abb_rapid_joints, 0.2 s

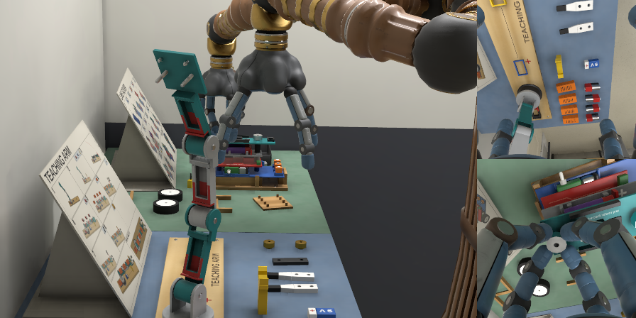R joints -41 93 105 115 -86 -76 166, 598 -350 144, 0 0 -100, -49 87 0, 22, tips 0 -21 179, 21 0 179, 0 21 179, -21 0 179. L joints 75 88 -81 135 95 -97 99, 480 333 287, 0 0 -100, -78 -63 0, 195, tips 0 110 179, 110 0 179, 0 -110 179, -110 0 179. Torso joints 393. Base. Camera 506 1751 652, 2 -96 -27, -100 -2 2
T_ROB_R: MoveAbsJ [-40.6,93.1,104.6,115.1,-86.0,-75.7,165.8], vmax, fine, tool0;
T_ROB_R: g_MoveTo 22.1;
T_ROB_R: Set_thumb [0.0,-20.6,179.0];
T_ROB_R: Set_index [20.5,-0.3,178.7];
T_ROB_R: Set_middle [0.5,21.0,178.8];
T_ROB_R: Set_ring [-21.0,0.1,179.1];
T_ROB_L: MoveAbsJ [75.4,88.2,-81.0,134.9,95.0,-97.4,98.6], vmax, fine, tool0;
T_ROB_L: g_MoveTo 195.4;
T_ROB_L: Set_thumb [0.0,109.8,178.8];
T_ROB_L: Set_index [109.8,0.0,178.8];
T_ROB_L: Set_middle [0.0,-109.8,178.8];
T_ROB_L: Set_ring [-109.8,0.0,178.8];
Set_torso [393.2];
Set_base [0.0,0.0,0.0];

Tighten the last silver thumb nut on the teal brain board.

T_ROB_R: g_MoveTo 28.2;
T_ROB_R: Set_thumb [0.0,-24.6,177.9];
T_ROB_R: Set_index [23.5,-0.3,177.7];
T_ROB_R: Set_middle [0.5,25.0,177.8];
T_ROB_R: Set_ring [-25.0,0.1,178.1];
Set_base [0.1,-0.1,0.0];
